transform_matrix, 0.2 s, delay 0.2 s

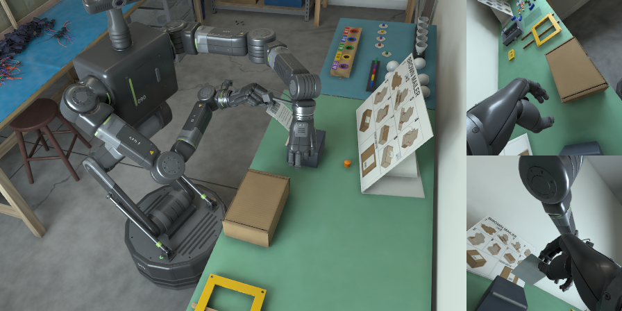R 437 207 998, 87 22 -44, 42 11 90, 0, tips 15 42 123, 23 54 125, 6 52 126, -10 43 56, -22 42 51. L 614 65 964, -9 20 -98, -42 88 22, 36, tips 15 -21 124, 23 -72 125, 6 -72 125, -10 -40 67, -22 -39 60. Base. Camera 1013 -687 1825, -46 54 -70, 81 58 -9
right matrix: -0.246 0.425 0.871 0.437 0.969 0.110 0.221 0.207 -0.002 0.899 -0.438 0.998; gripper: 0.000; thumb: 0.015 0.042 0.123; index: 0.023 0.054 0.125; middle: 0.006 0.052 0.126; ring: -0.010 0.043 0.056; little: -0.022 0.042 0.051
left matrix: -0.901 -0.423 -0.094 0.614 -0.433 0.879 0.198 0.065 -0.001 0.219 -0.976 0.964; gripper: 0.036; thumb: 0.015 -0.021 0.124; index: 0.023 -0.072 0.125; middle: 0.006 -0.072 0.125; ring: -0.010 -0.040 0.067; little: -0.022 -0.039 0.060
base: 0.000 0.000 0.000

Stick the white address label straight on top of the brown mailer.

right matrix: -0.247 0.413 0.877 0.452 0.969 0.121 0.216 0.152 -0.017 0.903 -0.430 0.995; thumb: 0.015 0.052 0.119; index: 0.022 0.047 0.122; middle: 0.005 0.044 0.121; ring: -0.010 0.042 0.056; little: -0.021 0.042 0.051
left matrix: -0.902 -0.422 -0.094 0.614 -0.432 0.880 0.199 0.065 -0.001 0.220 -0.976 0.964; index: 0.024 -0.072 0.126; middle: 0.006 -0.073 0.125; ring: -0.011 -0.040 0.066; little: -0.021 -0.039 0.059
